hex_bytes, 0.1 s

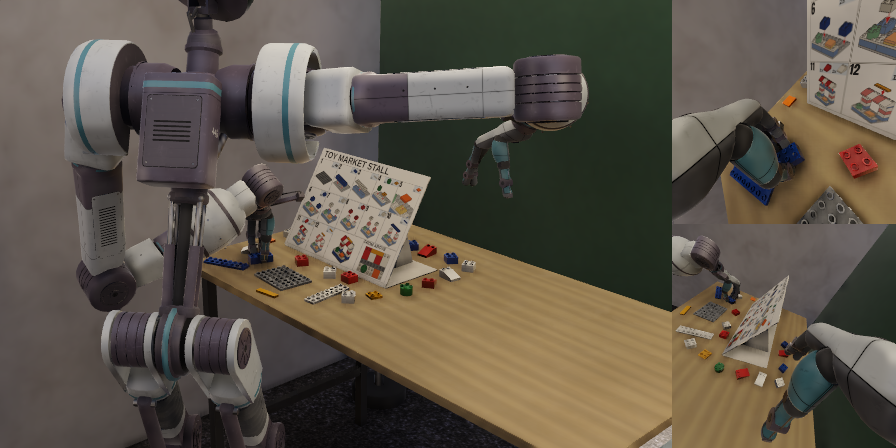R 366 553 1943, -10 99 -9, -50 3 87, 119, tips 21 -14 152, 30 130 154, 6 130 155. L -203 799 2134, -1 100 -1, 32 0 -95, 26, tips 22 -35 153, 30 -81 154, 5 -81 155. Base. Camera 826, 0 32 95, 100 0 0

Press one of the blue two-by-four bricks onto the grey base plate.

8008008008008008000008008008008008008008008008008048177A68017FF855E88800800800800800800800800800800800800
